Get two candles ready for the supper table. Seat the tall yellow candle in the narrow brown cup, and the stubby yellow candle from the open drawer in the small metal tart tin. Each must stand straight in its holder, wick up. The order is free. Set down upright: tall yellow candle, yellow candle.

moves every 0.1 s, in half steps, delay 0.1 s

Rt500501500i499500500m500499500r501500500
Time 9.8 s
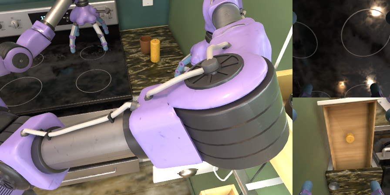C546 R546628385500600500423500564195t500390679i609500679m500609679r391500679 L425644494500600500577500436196t500610679i610500679m500390679r390500679

R491498497501500504500t500512500i488500500m500488500r512500500 L495498507500498498500
R481496495499498508500 L488494516497496494500
R464492491499496516500t500510500i489500500m500489500r511500500 L478488526494492489500
R447488486498494525500t500506499i490500499m500490499r510500499 L471480535494488485500
R434484480499492531500t500505500i489500500m500489500r511500500 L469480535494488485500
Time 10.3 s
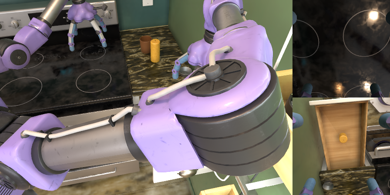C546 R541626384491600499422494562174t500403679i596500679m500596679r404500679 L422643498505600498580494440196t500610679i610500679m500390679r390500679

R428480479497492533500t500505500i489500500m500489500r511500500 L478482528494490489500
R426480479495492535500t500507500i488500500m500488500r512500500 L486490516497494492500
R424480478496492537500t500508500i489500500m500489500r511500500
R426480477498490537500t500509500i489500500m500489500r511500500
R428480479498490537500t500509500i488500500m500488500r512500500
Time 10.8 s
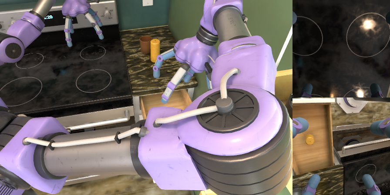C546 R520621378462592496423471557146t500413679i579500679m500579679r421500679 L418640503513599495582486445196t500610679i610500679m500390679r390500679

R428478479496490537500t500509500i488500500m500488500r512500500
R430478479496490537500t500509500i488500500m500488500r512500500
R432478478498490537500t500509500i495500500m500495500r505500500
R432480480498492537500t500509500i495500500m500495500r505500500
R506500499500500500500t500511500i496500500m500496500r504500500
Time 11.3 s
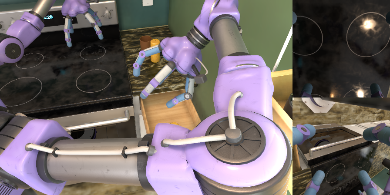C546 R502615373439579490429452552118t500427679i565500679m500565679r435500679 L418640503513599495582486445196t500610679i610500679m500390679r390500679

Rt500501500i498500500m500498500r502500500
Rt500502500i493500499m500493499r507500499
Rt500502499i493500499m500493499r507500499
Rr506500499
R502500500t500503500
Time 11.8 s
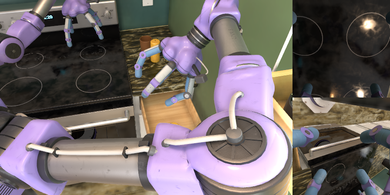C546 R503615373439579490429452552103t500434679i557500678m500557678r443500678 L418640503513599495582486445196t500610679i610500679m500390679r390500679

R496494501t500503500i499500500m500499500
R492490501t500503500
R488488502
Rt500502500 L500500500
R498500500
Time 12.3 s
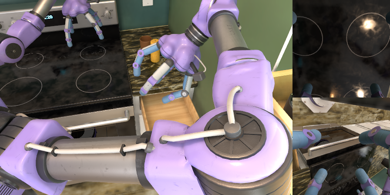C546 R501613373439579490429452552098t500438678i556500678m500556678r444500678 L418640503513599495582487445196t500610679i610500679m500390679r390500679

hold
Rt500501500 L498500500
Rt500500501i505500501m500505501r495500501
R489500496498498500500 L504502497497500496500
R476498488496494501500 L509504494495498493500
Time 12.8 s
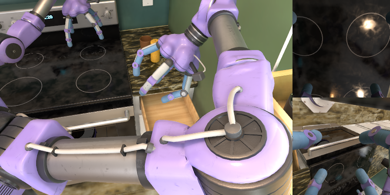C546 R501613373439579490429452552099t500440679i558500679m500558679r442500679 L419640503513599495582486445196t500610679i610500679m500390679r390500679

R465496481494492503500i502500500m500502500 L517508489490498485500
R458496476492490503500 L524510484483498480500
R455496471490490504500 L529510481480496477500
R455496469490490502500 L529506481478494473500
R457498468490490504500 L529500479477494471500
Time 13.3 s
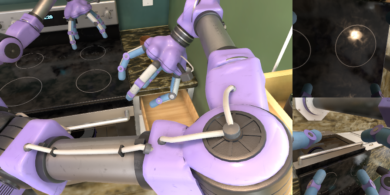C546 R490612367439577480426454549102t500439679i561500679m500561679r439500679 L425641498529594483580466450196t500610679i610500679m500390679r390500679

R455496469488490504500 L525496482475494472500
R457496468488490502500 L523492482476494474500
R458496466490490502500 L522486484476494474500
R460496464490488504500 L520484485476492474500
R462498464490488504500 L520480487476492474500
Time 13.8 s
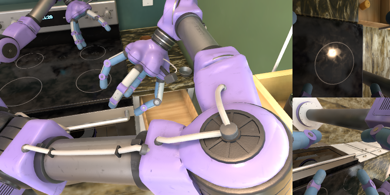C546 R479611358440573468422457546102t500439679i561500679m500561679r439500679 L433639493552578466571438466196t500610679i610500679m500390679r390500679

R460496462488490502500 L515476490476494475500
R462496462488490500500 L511472492476494475500
R468496467490492500500 L509470493474492476500
R476498474492494501500 L506468497474492476500
R487500484 L504464499474492474500
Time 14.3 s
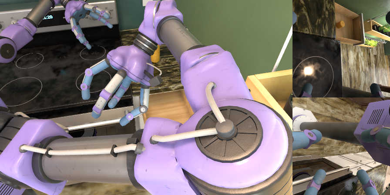C546 R469610348443569456419461543102t500439679i561500679m500561679r439500679 L437631490570555455556418487196t500610679i610500679m500390679r390500679

R497500494498498500500 L502462500474494474500
L495462505474494476500
L491460507474492476500
L491458509474492476500
L488458512474494476500
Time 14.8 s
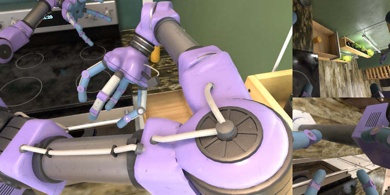C546 R468610346444569454418461542102t500439679i561500679m500561679r439500679 L436619491582526450536407511196t500610679i610500679m500390679r390500679

L484458515474494478500
L482462515477494481500
L486470512483496484500
L489482510488498490500
L495490505
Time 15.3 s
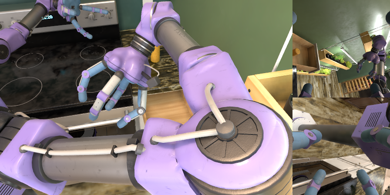C546 R468610346444569454418461542102t500439679i561500679m500561679r439500679 L433609495587502451519407531196t500610679i610500679m500390679r390500679

L498496500497500496500
L500500500500500498500
hold
hold
R500494498497500505500
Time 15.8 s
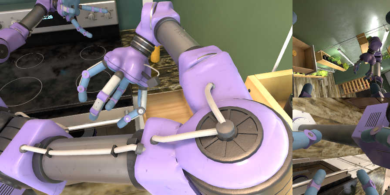C546 R468610346444569454418461542102t500439679i561500679m500561679r439500679 L432608495587499451517407533196t500610679i610500679m500390679r390500679

R499488494491500509500
R496482490484502517500
R496480486483502523500
R492488487490500528500
R487498494497498531500
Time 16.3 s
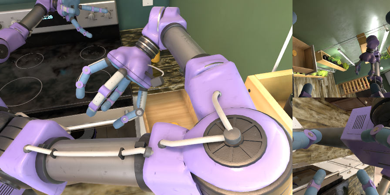C546 R467605344435555448424455547102t500439679i561500679m500561679r439500679 L432608495587499451517407533196t500610679i610500679m500390679r390500679

R482506501503498532500
R481512505507496533500
R481514507511496533500
R479512509511496533500
R475510510511496533500
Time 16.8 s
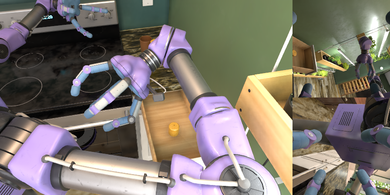C546 R462607345422537449440432542102t500439679i561500679m500561679r439500679 L432608495587499451517407533196t500610679i610500679m500390679r390500679

R477508510512496535500
R478504512510496535500
R478502516509494541500
R484500515507494543500 L500500500
R490496514505496542500
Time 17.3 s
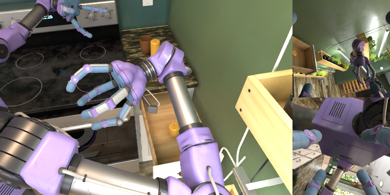C546 R456607347416515448464413533102t500439679i561500679m500561679r439500679 L432608495587499451517407532196t500610679i610500679m500390679r390500679

R496494513502496538500
R500492514500494536500
R506492513498492539500
R510494513498492537500
R514494514496490537500
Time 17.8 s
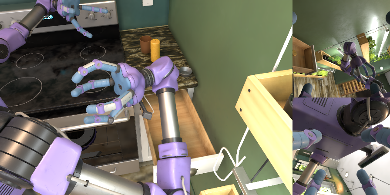C546 R456604351419485444496405532102t500439679i561500679m500561679r439500679 L432608495587499451517407533196t500610679i610500679m500390679r390500679

R519494515496488537500
R521496515496488537500
R523498515497488535500
R525502516497486535500
R529502518497486535500
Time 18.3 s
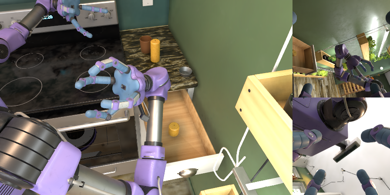C546 R462603354435458437523410536102t500439679i561500679m500561679r439500679 L432608495587499451517407532196t500610679i610500679m500390679r390500679

R531504517497486535500
R531508519499484535500
R531510519501484534500
R534512521502484536500
R536516521502484536500
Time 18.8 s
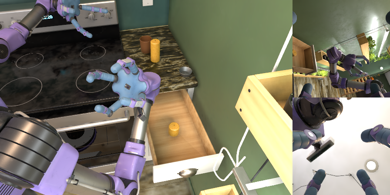C546 R472604359461441430545421541102t500439679i561500679m500561679r439500679 L432608495587499451517407533196t500610679i610500679m500390679r390500679

R534518521503484534500
R536520523503484534500
R536522525504484536500
R536526525506484536500
R536528525505484534500
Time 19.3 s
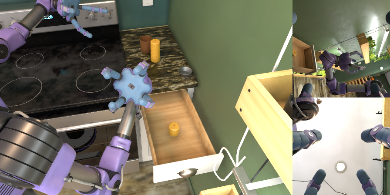C546 R483609365492435424562437547102t500439679i561500679m500561679r439500679 L432608495587499451517407532196t500610679i610500679m500390679r390500679

R539530526505484534500
R537532527508484535500
R537536527510484535500
R537540529510484535500
R537542529510484535500
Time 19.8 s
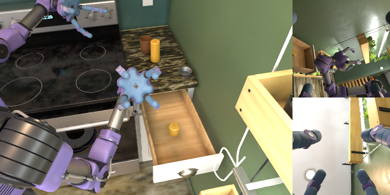C546 R494618372522443421572455553102t500439679i561500679m500561679r439500679 L432608495587499451517407532196t500610679i610500679m500390679r390500679

R535544531510484535500
R535546531509484533500
R533548531512484535500
R531550531512486535500
R529552532514486534500
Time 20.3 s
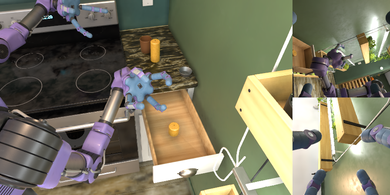C546 R504631380549462421576473560102t500439679i561500679m500561679r439500679 L432608495587499451517407532196t500610679i610500679m500390679r390500679

R529554532514486534500
R527556532514486534500
R527556532514486534500
R526558534514488534500
R524558535514488534500
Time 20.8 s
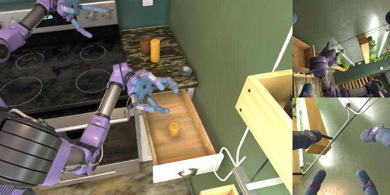C546 R513647389565489425574489566102t500439679i561500679m500561679r439500679 L432608495587499451517407532196t500610679i610500679m500390679r390500679

R524558537516488534500
R522560535516488534500
R520560535514488536500
R520560537514486536500
R518560538516488534500
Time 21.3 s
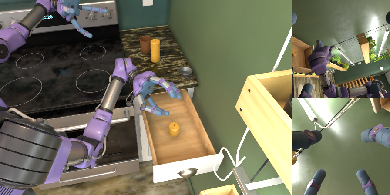C546 R519664399571520433568503573102t500439679i561500679m500561679r439500679 L432608495587499451517407532196t500610679i610500679m500390679r390500679

R518560536514488534500
R516560536514488536500
R514558534514488536500
R514558534514488534500
R511558533512488535500
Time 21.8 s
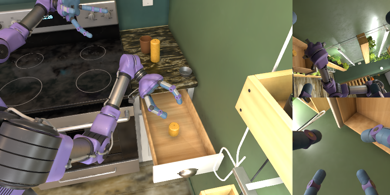C546 R523681409566549444558514580102t500439679i561500679m500561679r439500679 L432608495587499451517407533196t500610679i610500679m500390679r390500679

R509554533514490536500
R507552531514490536500
R505552530514490536500
R502550528514490536500
R502548524514490536500
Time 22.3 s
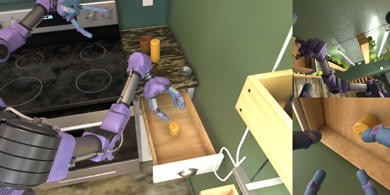C546 R524697418551574456544522587102t500439679i561500679m500561679r439500679 L432608495587499451517407532196t500610679i610500679m500390679r390500679

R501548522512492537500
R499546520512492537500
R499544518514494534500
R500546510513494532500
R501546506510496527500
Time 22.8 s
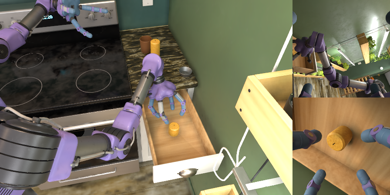C546 R523710424526591467531525592102t500439679i561500679m500561679r439500679 L432608495587499451517407533196t500610679i610500679m500390679r390500679

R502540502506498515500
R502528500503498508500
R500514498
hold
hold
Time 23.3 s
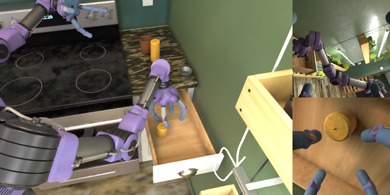C546 R524718424517594471526524593102t500439679i561500679m500561679r439500679 L432608495587499451517407533196t500610679i610500679m500390679r390500679

hold
R500494502502506500500
R501486504504512499500
R503478506506520501500
R505474507507526503500
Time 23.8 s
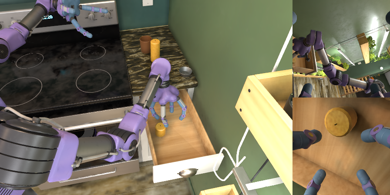C546 R523716425516595472532522592102t500439679i561500679m500561679r439500679 L432608495587499451517407533196t500610679i610500679m500390679r390500679

R506474509507532503500
R503480508505534503500
R503488504502534502500
R504494501502536502500
R505498495502536502500
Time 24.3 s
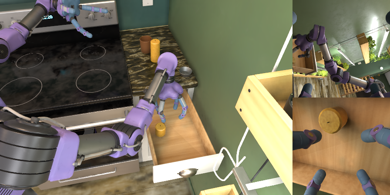C546 R524711427505596473558519579102t500439679i561500679m500561679r439500679 L432608495587499451517407532196t500610679i610500679m500390679r390500679

R506498489500536500500
R508498485498536500500
R510498484498536502500
R502504488498536502500
R487510494496534503500
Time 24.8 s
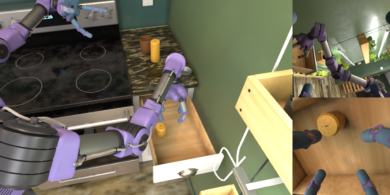C546 R526710424495596472581520555102t500439679i561500679m500561679r439500679 L432608495587499451517407532196t500610679i610500679m500390679r390500679

R474520500494532501500
R466526505492528501500
R468528505492520501500
R477522506496512501500
R488512502
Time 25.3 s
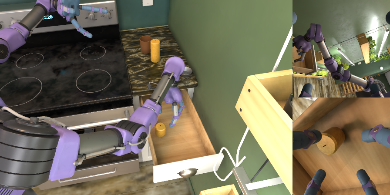C546 R518716424487594469592524532102t500439679i561500679m500561679r439500679 L432608495587499451517407533196t500610679i610500679m500390679r390500679

R498504500
hold
hold
R500512498
R497524496
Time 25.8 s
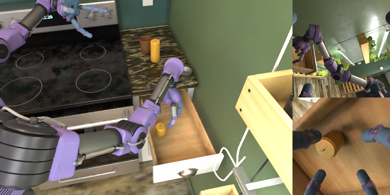C546 R518717424486594469592524531102t500439679i561500679m500561679r439500679 L432608495587499451517407533196t500610679i610500679m500390679r390500679

R495534495
R495536493
R495534493
R495526497
R498514498
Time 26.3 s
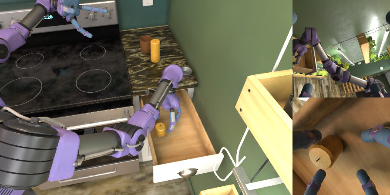C546 R517726422486594469592524531102t500439679i561500679m500561679r439500679 L432608495587499451517407532196t500610679i610500679m500390679r390500679

hold
hold
hold
Rt500507500i494500500m500494500r506500500
Rt500513500i488500500m500488500r512500500
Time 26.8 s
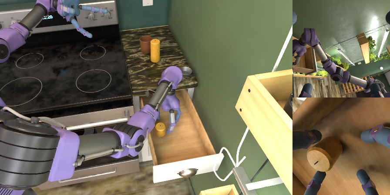C546 R516727422486594469592524531102t500439679i561500679m500561679r439500679 L432608495587499451517407533196t500610679i610500679m500390679r390500679

Rt500513500i488500500m500488500r512500500
Rt500506500i489500500m500490500r506500500
Rt500504500i495500500r505500500
Rt500504499i497500499m500497499r505499499
Rt500508497i493500497m500493497r510499497
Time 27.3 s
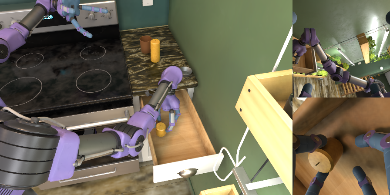C546 R516727422486594469592524531075t500452680i547500679m500547679r450501679 L432608495587499451517407533196t500610679i610500679m500390679r390500679

Rt500510496i490500496m500489496r514499495
Rt500508497i493500497m500493497r511498496
Rt500508498i495500499m500495499r512496497
R500498500t500507499m500499500r510493498
R500490502t500506499i500500501
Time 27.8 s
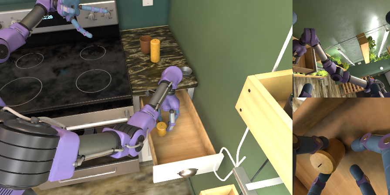C546 R516727422486594469592524531062t500456678i538500675m500538675r453504678 L432608495587499451517407533196t500610679i610500679m500390679r390500679

R500478502t500505499i502500501m500502501r507493499
R503462504t500503499i504500502m500504502r505493499
R505452507t500502499i506500501m500506502r504493499
R505458507i506500501r503494499
R503470508t500502499i505500501m500505501r503495499
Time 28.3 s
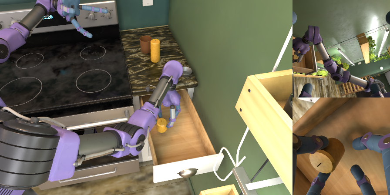C546 R517718424487594470592523532068t500454679i542500677m500542677r452503679 L432608495587499451517407533196t500610679i610500679m500390679r390500679

R501486504498500502500r503496499
Rt500504499i499500500m500501500r506496499
Rt500506499i496500499m500496499r509496498
Rt500507498i494500498m500494498r511496497
R502498500t500506498i496500499m500495499r509496497
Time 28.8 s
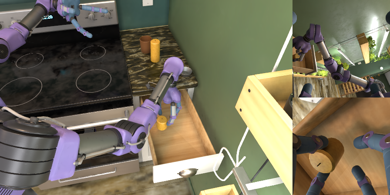C546 R517716424486594469592524532069t500455679i543500677m500543677r452502679 L432608495587499451517407532196t500610679i610500679m500390679r390500679

R506492501500494500500t500504498i499500500m500499500r507495498
R512484502502488500500t500503499i503500501m500503501r505495499
R521478505504480499500t500502499i504500501m500504501r504495499
R530472507504474499500i504500501m500504501r503495499
R532468511504468501500
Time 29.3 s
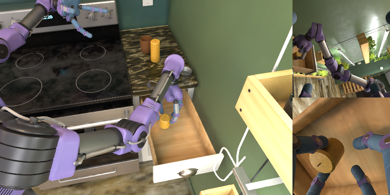C546 R521712425489595469588523542069t500454679i543500677m500543677r452502679 L432608495587499451517407532196t500610679i610500679m500390679r390500679

R534466511504464501500t500505499i499500500m500499500r506496498
R532464513504464499500t500506498i496500499m500496499r510496497
R533462515502464500500t500507498i495500498m500495498r511496497
R529462516502464500500i497500499m500497499r510495498
R527460516502464500500t500505499r508495498
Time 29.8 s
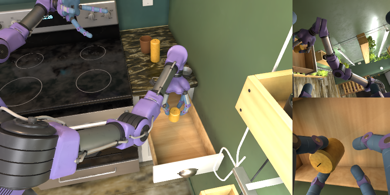C546 R530703428498596471569522569066t500455678i540500676m500540677r452503678 L432608495587499451517407533196t500610679i610500679m500390679r390500679

R523460519502464500500t500504499i501500501m500502501r507494498
R522458523500464498500t500503499i503500501r506495498
R516458524500464498500t500503499i503500501m500504501r505495499
R512456526500464500500t500502499i504500501m500504501r503496499
R510458527500464500500
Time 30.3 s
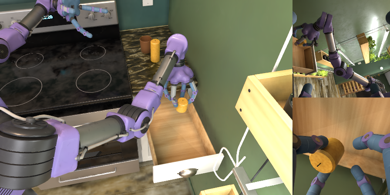C546 R536692434508596473542521588069t500454679i542500677m500542677r452502679 L432608495587499451517407533196t500610679i610500679m500390679r390500679

R509458529498464500500t500503499i501500500m500501500r504496499
R505460532498464498500t500506499i498500499m500497499r508496498
R501460534498464498500t500507498i495500498m500495498r510495497
R497466535498464500500i495500499m500495499r511495497
R497468535500464500500t500505498i497500499r509495497
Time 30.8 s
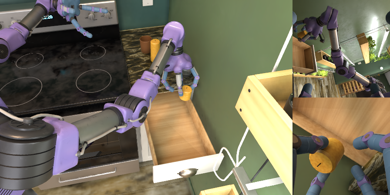C546 R538681442517595476510523597067t500455679i541500677m500541677r452502679 L432608495587499451517407532196t500610679i610500679m500390679r390500679

R494472537500464500500t500504499i501500501m500501501r508495498
R492476538498464500500t500503499i503500501m500503501r506495498
R492478538498464500500t500502499i504500501m500504501r505495499
R492480538500462500500i504500501m500504501r504496499
R494482539500464500500t500502500
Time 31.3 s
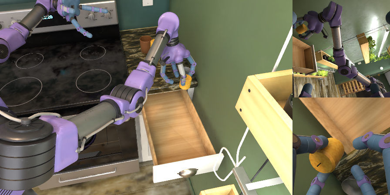C546 R536674452524595481477524594069t500454679i542500677m500542677r452502679 L432608495587499451517407532196t500610679i610500679m500390679r390500679

R496484539500464500500t500505499i499500500m500499500r507496498
R498486539500464500500t500507499i496500499m500496499r509496498
R500488536500464500500
R502490536500464500500t500505498i499500499m500499499r507495498
R506490536502464500500t500503499i502500501m500502501r505495499
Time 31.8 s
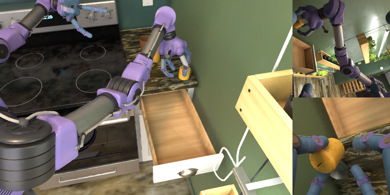C546 R536670463528595489447525581066t500455679i541500677m500541677r452503679 L432608495587499451517407532196t500610679i610500679m500390679r390500679

R508490535502464500500t500502499i504500501m500504501r504495499
R512490535502464498500t500502499i504500501m500504501r503496499
R511492533502464498500t500501499r503496499
R513496532502464500500i503500500m500503500r503497499
R515498530502466500500t500504499i499500500m500499500r506496499
